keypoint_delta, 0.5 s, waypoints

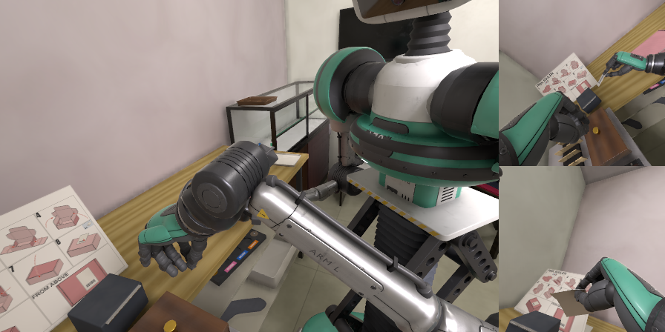R -224 361 501, -85 36 -38, -45 -87 19, 0, tips 15 40 124, 17 50 125, 6 45 62, -10 42 56, -22 42 51. L -127 284 293, -10 99 8, 84 13 -52, 0, tips 15 -41 124, 21 -51 126, 4 -49 125, -12 -51 121, -28 -90 109. Base. Camera 563, -4 41 91, 99 10 0

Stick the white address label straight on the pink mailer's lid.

R499500501500501500500501500t502510497i501489496m500500500r500500500l501500500 L499500501500501500500501500t501496499i500502499m500500500r500500500l501500500 B516477361
